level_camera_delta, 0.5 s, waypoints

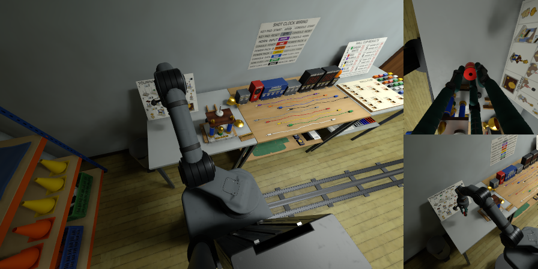R -179 671 579, -1 100 1, -87 -1 50, 32. Base. Head -17 56. Camera 1614, 0 83 56, 100 0 0

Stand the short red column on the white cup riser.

R674421526499500499497 B500500500
